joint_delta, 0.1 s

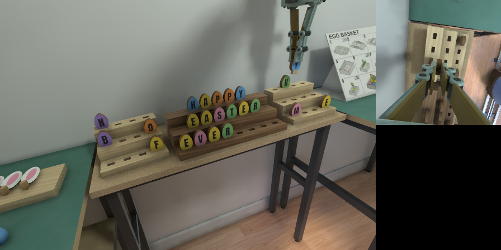R joints 22 52 66 0 61 69, 941 -369 1018, 2 -1 -100, -100 1 -2, 10. Torso joints 143. Base. Camera 370 234 1144, 86 -24 -44, -32 -94 -11

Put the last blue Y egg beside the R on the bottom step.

R474473561504476523490 B500500500
